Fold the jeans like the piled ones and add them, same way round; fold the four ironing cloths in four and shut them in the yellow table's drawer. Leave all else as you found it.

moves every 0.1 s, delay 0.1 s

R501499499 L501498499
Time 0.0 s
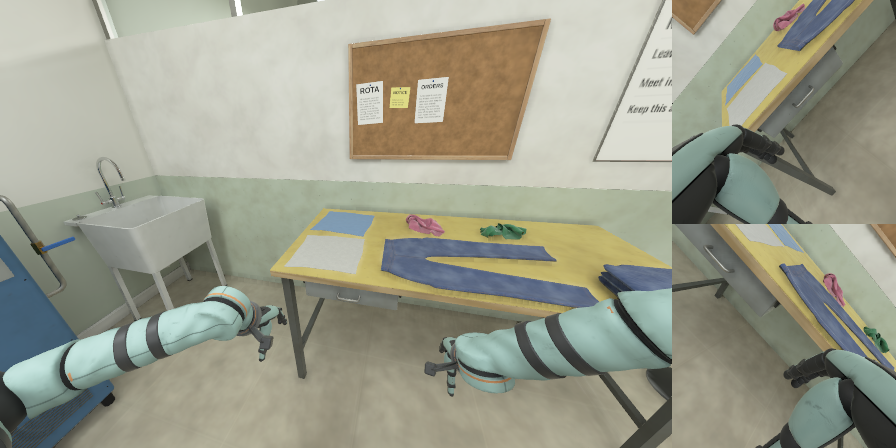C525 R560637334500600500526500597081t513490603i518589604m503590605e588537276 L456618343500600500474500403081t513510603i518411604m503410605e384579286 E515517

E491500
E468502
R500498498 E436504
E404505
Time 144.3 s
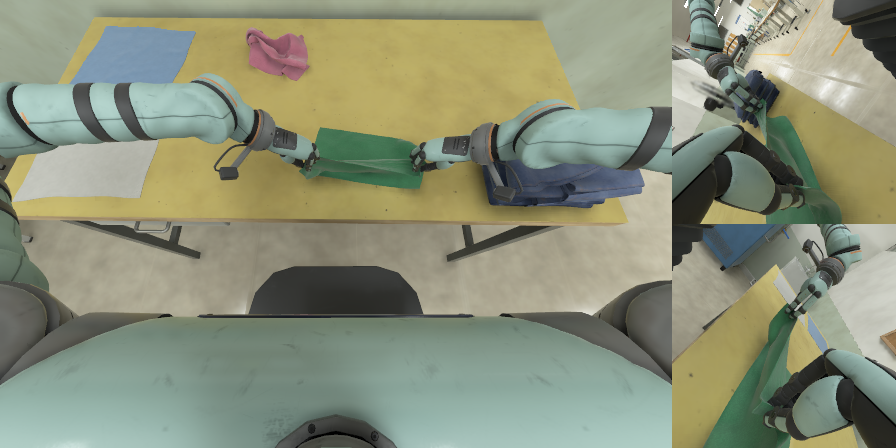C572 R543605315488597521404483524000t513533605i518544606m503543606e626534267 L483605316511598518401511504000t511469606i518458605m503458607e387549289 E500563

R500510490 L500510490
hold
hold
hold
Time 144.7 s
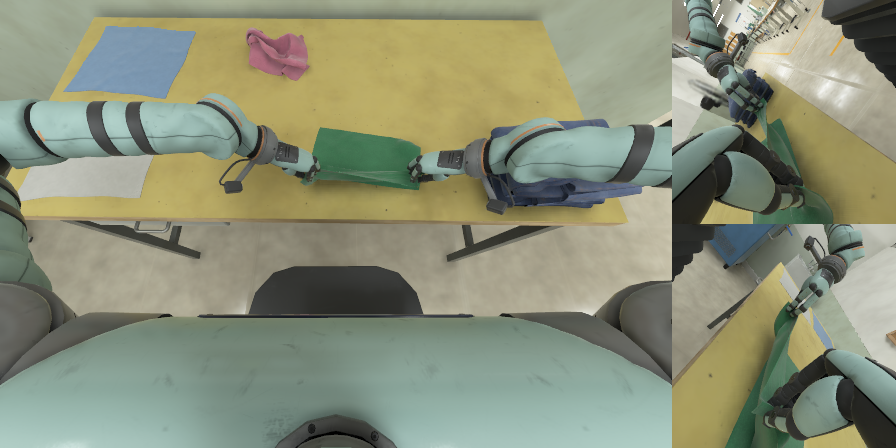C572 R543609313490597521404485524000t513533605i518544606m503543606e626536267 L483609313511598517401511503000t511469606i518458605m504458607e386552288 E500563

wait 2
R501492499499500500500 L500492501499501500500
R501486499498501500500 L501486505498502501500
R501484501497502500500 L501484508497503501500
R501483503497502500500 L502483511496503500500
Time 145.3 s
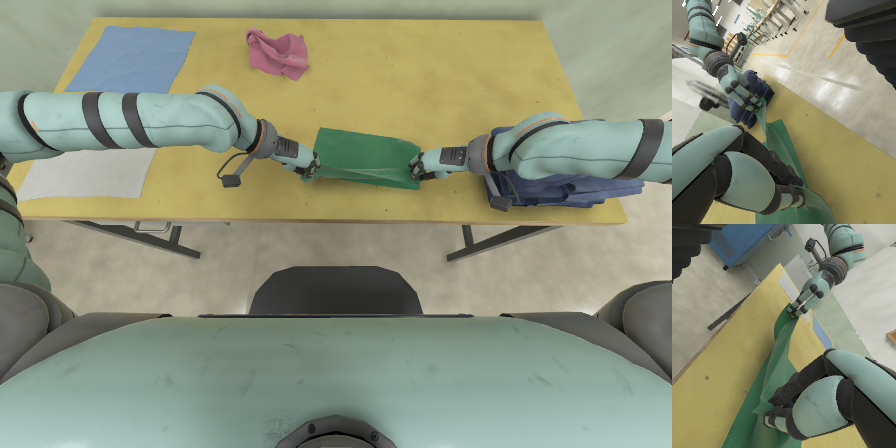C572 R543606313490598519404485525000t513533605i518544606m503543606e626534266 L483606315510598516401510504000t511469606i518458605m504458607e387550290 E500563

R501482505497502500500 L502483514496503500500
R501483507496502500500 L502484516496504500500
R502488509495502500500 L503488519496504500500
R502492512494503500500 L504492522496504501500
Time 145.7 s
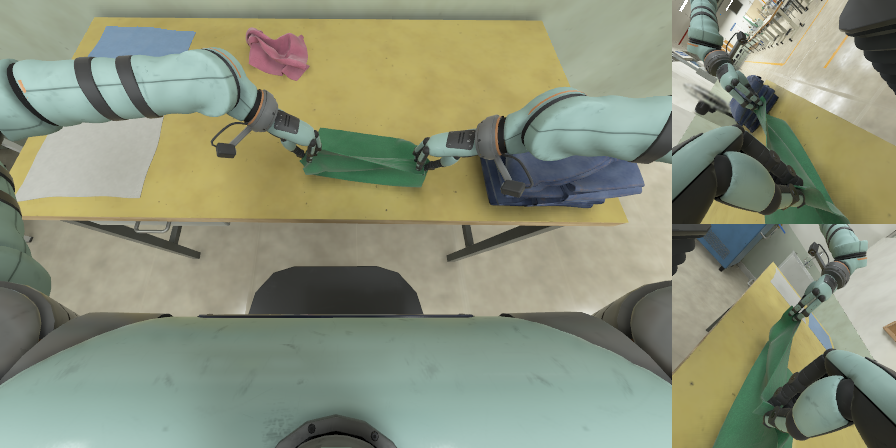C572 R543600315490598514405486528000t513533605i518544606m503543606e626531266 L484600321511599509401510509000t511469606i518458605m504458607e390547293 E500563

R503497516493503500500 L504497523497503501500
R504502520493503500500 L504502524497502500500
R503506522493503499500 L505506524497502500500
R503507524493503499500 L505508523498501501500
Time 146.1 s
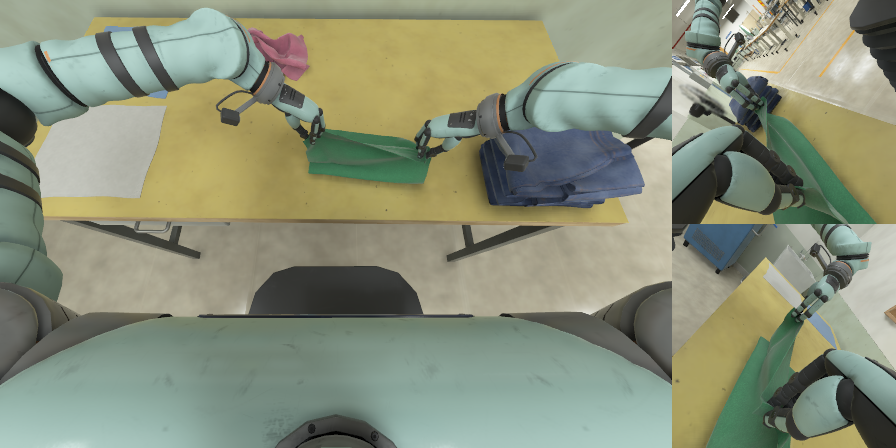C572 R545599322490599505406489533000t513533605i518544606m503543606e624532271 L485599332510599502401510514000t511469606i518458605m504458607e397549298 E500563

R504507524493503499500 L504509523499501501500
R504509523494503499500e489507518 L504509522499501501500
R504510521495503499500 L503511520500501501500
R503511520496502499500 L503512519
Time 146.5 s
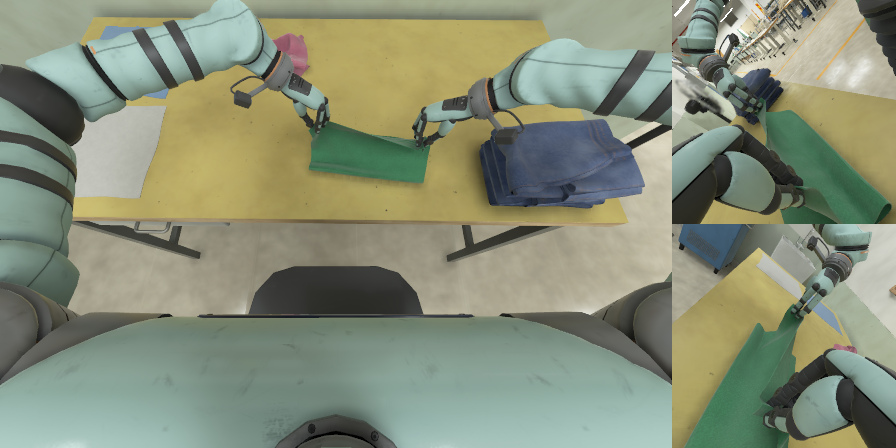C572 R546604333491599494408494538000t513533605i518544606m503543606e619536279 L487603342509600498402509516000t511469606i518458605m504458607e406553302 E500563

R502513518496502498500 L503514517501500501500
R502514516497502498500 L503514516501500501500
R502514514498502499500 L502514514501500501500
R502514512498501499500 L502514512
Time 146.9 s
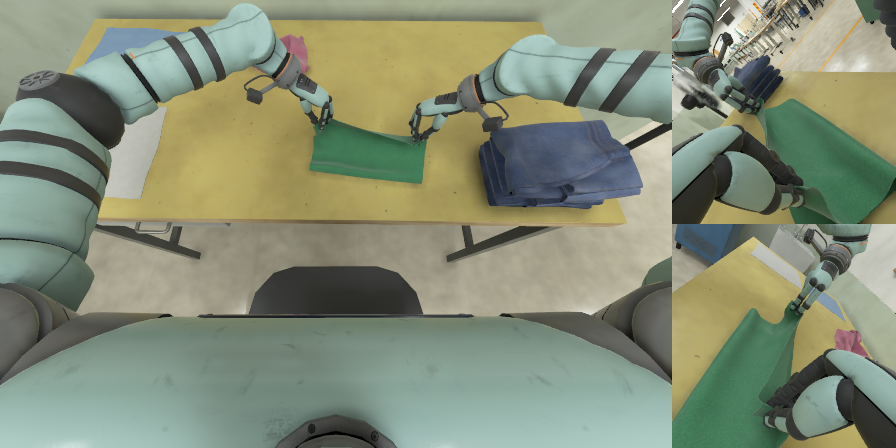C572 R547610342492599488409498541000t513533605i518544606m503543606e615542285 L489610351508600498402508517000t511469606i518458605m504458607e415558305 E500563

R502513511 L502513510
R501511509499501499500 L501511508501501501500
R501506504 L500505504
hold
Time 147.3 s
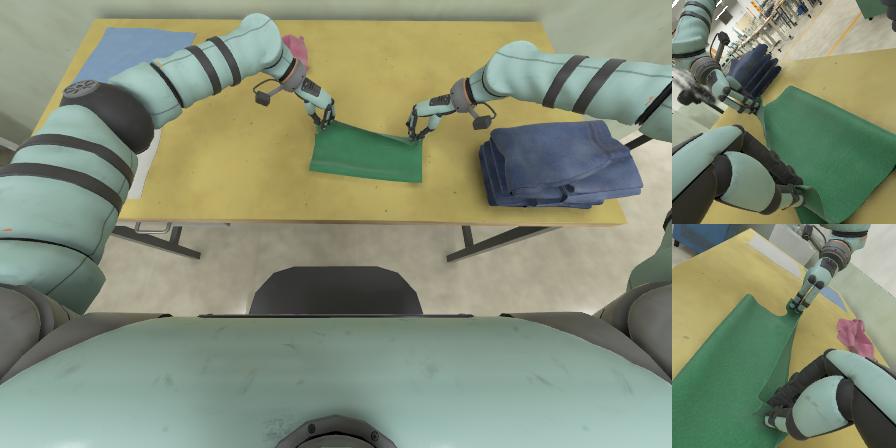C572 R548617347493599485409500542000t513533605i518544606m503543606e611547289 L490617356507600498402507518000t511469606i518458605m504458607e422561306 E500563

hold
hold
R498493492502500500500 L498495493500499499500
R498489485503499501500 L497491488e486494499
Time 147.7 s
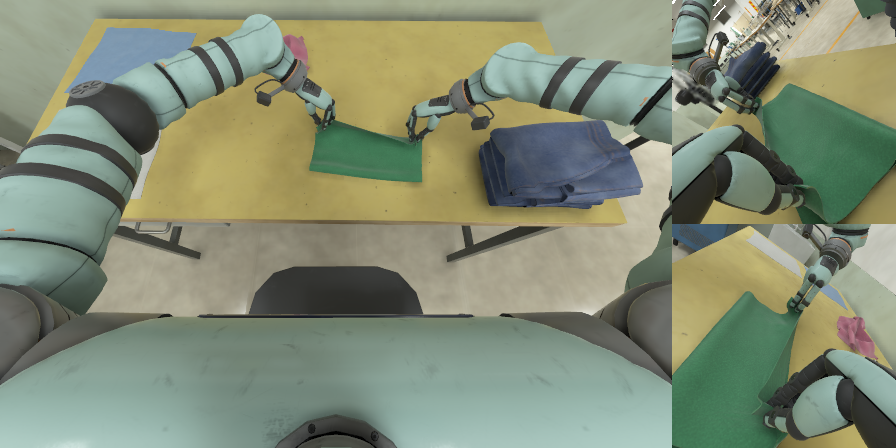C572 R548617347493599485409500542000t513533605i518544606m503543606e611547289 L490617357507600499402507518000t511469606i518458605m504458607e422561306 E500563

R498487481503499501500 L496487485500499499500
R497486479504499500500e509487490 L496486483500498499500
R497485478504499500500e509486489 L496486482
R497485477504498501500e509488488 L496486480
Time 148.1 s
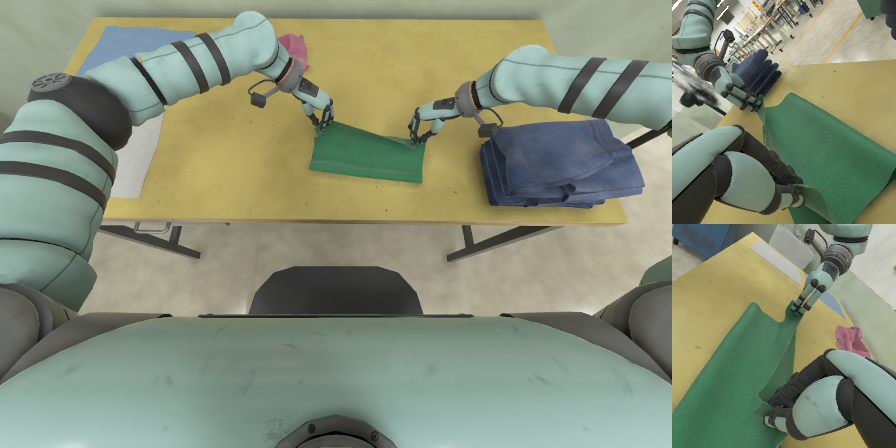C572 R547612340492599491409497541000t513533605i518544606m503543606e616542284 L489612351508600499402508517000t511469606i518458605m504458607e414558305 E500563

R496486476504498501500 L495486478499498500500
R496485475505498500500 L495485477
R496484474505498500500 L495483476501498500500
R496483473505498500500 L494482475502498499500
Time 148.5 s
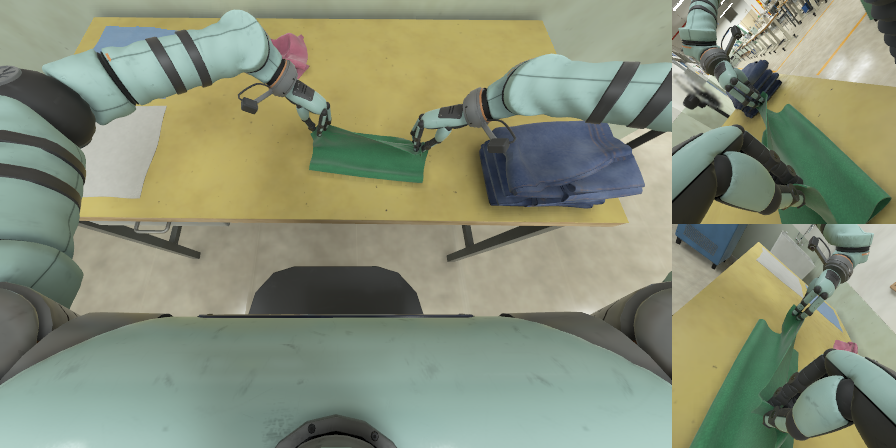C572 R546606330492600498408493538000t513533605i518544606m503543606e620536277 L488607342508600499401508514000t511469606i518458605m504458607e406554302 E500563

R496484473505498500500 L494483473501498499500
R496487472505498500500 L494486472501498500500
R496496472 L494493474
R497504476 L495499479
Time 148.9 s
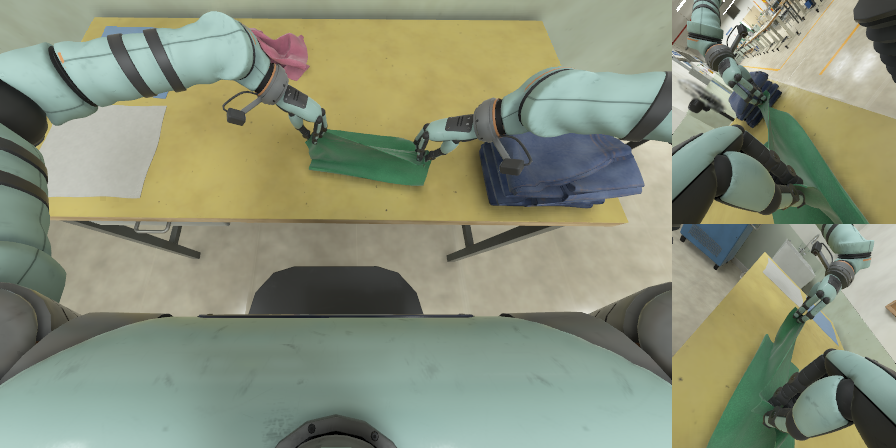C572 R544600319491599506407490535000t513533605i518544606m503543606e624530270 L486600331509600502401509512000t511469606i518458605m504458607e397548298 E500563

R500509496496501500500 L499505497499501500500
R503510517493501499500 L502509516498501500500
R504510527492501499500 L503511526497501500500e517509510
R504509528493502500500 L503511527498502500500
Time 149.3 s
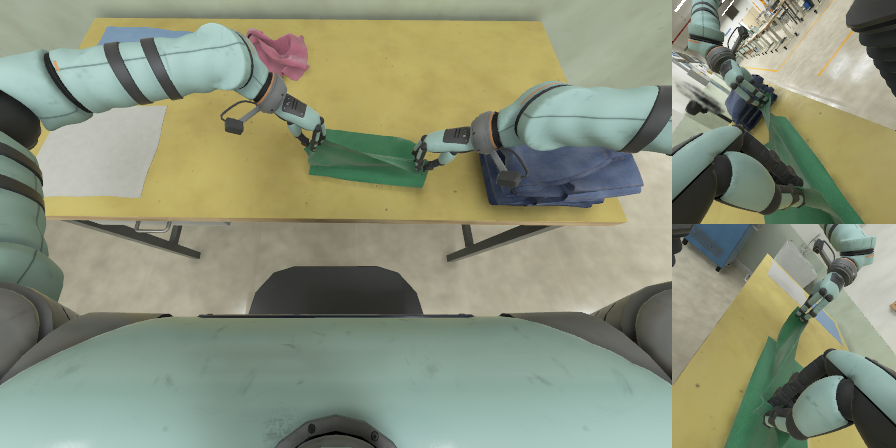C572 R544603318492600502407491536000t513533605i518544606m503543606e624532271 L486602330509600501401509513000t511469606i518458605m504458607e397550298 E500563

R505509525494502500500 L503510525
R504510522495502500500 L503511522500501500500
R504511520496502499500 L502512520500501501500
R504513519496501499500 L502514520501501501500
